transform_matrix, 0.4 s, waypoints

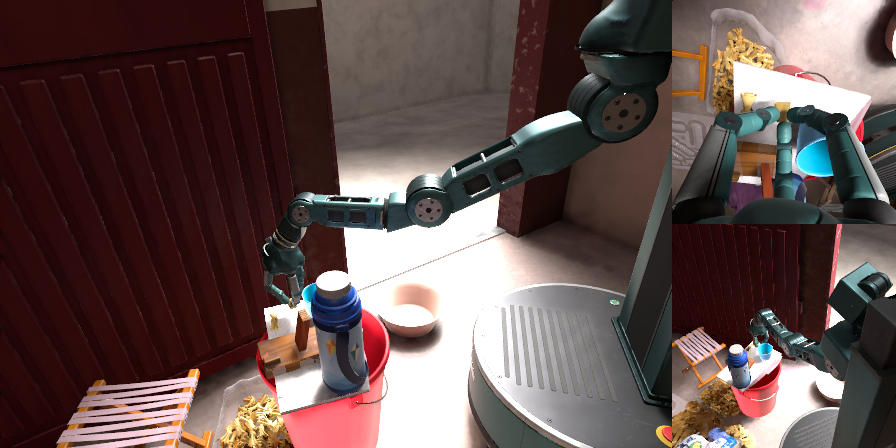R 692 103 374, -5 3 -100, -96 -28 4, 10, tips 0 -15 151, 11 7 151, -10 6 151. Camera 291 795 979, 32 -83 -46, -95 -31 -9
matrix: 0.276 -0.960 -0.048 0.692 -0.960 -0.278 0.034 0.103 -0.046 0.037 -0.998 0.374; gripper: 0.010; thumb: 0.000 -0.015 0.151; index: 0.011 0.007 0.151; middle: -0.010 0.006 0.151

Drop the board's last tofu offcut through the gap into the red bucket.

matrix: 0.276 -0.960 -0.050 0.692 -0.960 -0.278 0.034 0.103 -0.046 0.039 -0.998 0.385; gripper: 0.008; thumb: 0.000 -0.014 0.151; index: 0.010 0.006 0.150
